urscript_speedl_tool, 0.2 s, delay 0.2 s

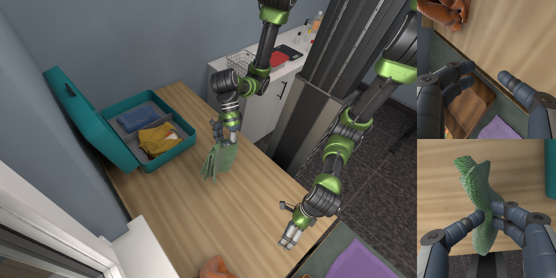R 75 651 528, -16 98 -12, -59 1 81, 4, tips 0 -10 141, 12 11 144, -12 10 144. L 298 812 214, -39 80 -46, 41 59 69, 29, tips 0 24 146, 12 -23 147, -12 -23 147. Base. Camera 942, 3 77 64, 100 -3 0

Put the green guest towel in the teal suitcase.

speedl(in_tool([0.000, 0.000, 0.000, 0.00, 0.00, 0.00]), a=5) # right
rq_move(255) # right
set_thumb([0.000, 0.000, 0.000]) # right
set_index([0.000, 0.000, 0.000]) # right
set_middle([0.000, 0.000, 0.000]) # right
speedl(in_tool([0.000, 0.000, 0.000, 0.00, 0.00, 0.00]), a=5) # left
rq_move(196) # left
set_thumb([0.000, 0.000, 0.000]) # left
set_index([0.000, 0.000, 0.000]) # left
set_middle([0.000, 0.000, 0.000]) # left
set_base([0.000, 0.000, 0.00])
